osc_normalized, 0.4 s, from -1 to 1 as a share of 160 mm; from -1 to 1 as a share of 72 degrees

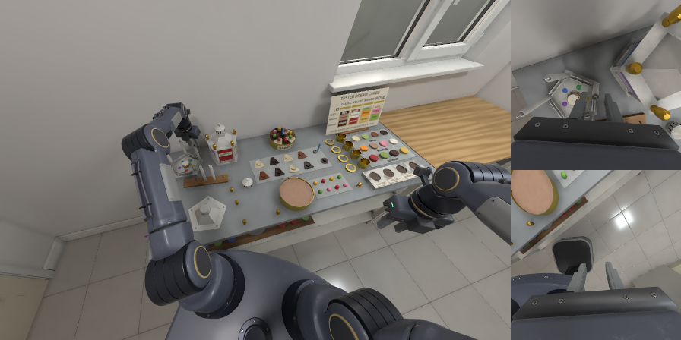R 301 -308 314, 0 0 -100, 0 -100 0, 35. L 628 506 148, 16 2 -99, 13 -99 0, 32. Base. Head 14 52. Camera 46 19 787, 60 15 -79, 24 -97 0

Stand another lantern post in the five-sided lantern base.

[0.000, 0.000, 0.000, 0.000, 0.000, 0.000, 0.36, -0.401, -0.293, 0.240, -0.003, 0.070, -0.156, 0.42, 0.000, 0.000, 0.000, 0.000, 0.000]
